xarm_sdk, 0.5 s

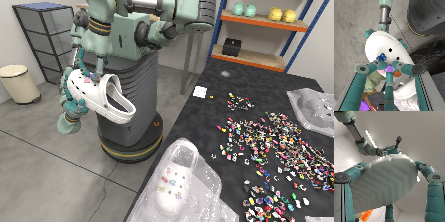R 466 126 230, -17 48 86, 87 -33 35, 117, tips 0 -64 148, 58 34 148, -59 34 148. L 454 170 296, 16 -27 -95, -98 6 -19, 16, tips 0 16 145, 12 -8 145, -16 -9 145. Camera 847 579 583, -73 -24 -64, -36 93 7
right.set_servo_cartesian([465.5, 126.0, 230.5, 22.3, -21.3, -119.2])
right.set_gripper_position(700)
right.move_thumb(0.0, -64.3, 147.8)
right.move_index(58.3, 33.7, 147.6)
right.move_middle(-58.8, 34.0, 147.6)
left.set_servo_cartesian([453.8, 170.4, 296.3, -168.9, -15.0, -96.4])
left.set_gripper_position(98)
left.move_thumb(0.0, 15.9, 145.3)
left.move_index(12.2, -7.6, 144.7)
left.move_middle(-15.9, -8.9, 145.1)

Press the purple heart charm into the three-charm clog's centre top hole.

right.set_servo_cartesian([465.2, 126.7, 232.2, 22.2, -21.1, -119.2])
right.set_gripper_position(610)
right.move_thumb(-2.0, -29.3, 144.8)
right.move_index(27.3, 16.7, 146.6)
right.move_middle(-13.6, 2.1, 140.6)
left.set_servo_cartesian([451.3, 174.2, 309.3, -169.0, -15.0, -96.4])
left.set_gripper_position(114)
left.move_thumb(0.0, 17.3, 145.9)
left.move_index(17.7, -9.8, 147.1)
left.move_middle(-14.2, -7.9, 145.4)
